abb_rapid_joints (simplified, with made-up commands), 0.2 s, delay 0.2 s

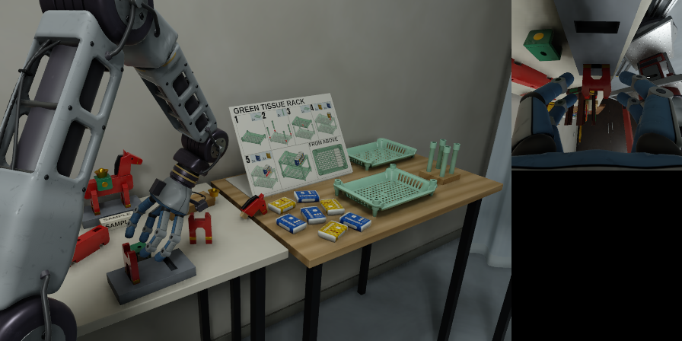R joints 7 29 112 21 73 110, 698 42 94, -47 40 -79, -64 -77 -2, 66, tips 18 -41 147, 18 41 147, -18 41 147, -18 -41 147. Torso joints 311. Camera 62 -359 554, 90 23 -38, 24 -97 0
MoveAbsJ [6.6,29.3,112.2,21.2,72.5,109.9], v10, fine, tool0;
g_MoveTo 65.7;
Set_thumb [18.4,-40.8,146.8];
Set_index [18.4,40.9,146.8];
Set_middle [-18.4,40.7,146.8];
Set_ring [-18.4,-40.9,146.6];
Set_torso [311.1];

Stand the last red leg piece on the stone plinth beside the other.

MoveAbsJ [-1.5,29.1,103.3,4.6,76.9,95.5], v400, fine, tool0;
g_MoveTo 66.2;
Set_thumb [18.4,-40.7,146.8];
Set_index [18.4,41.2,146.8];
Set_middle [-18.4,40.8,146.7];
Set_ring [-18.4,-41.1,146.5];
